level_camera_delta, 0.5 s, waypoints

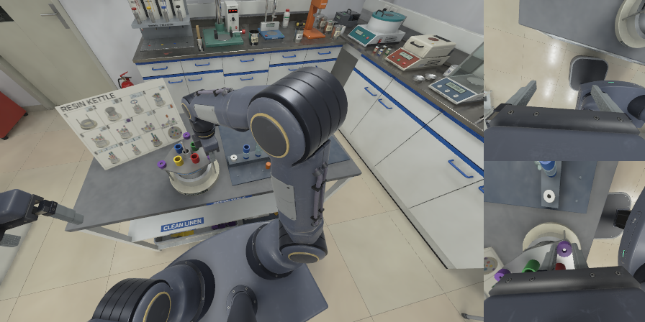R -118 495 373, -1 100 0, 43 0 -90, 29. L -427 372 79, 0 100 0, 93 0 37, 110. Base. Head -22 55. Camera 658, 0 82 57, 100 0 0

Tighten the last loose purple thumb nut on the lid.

R500500500500530500509 L500500500500500500500 B500500500 E502499
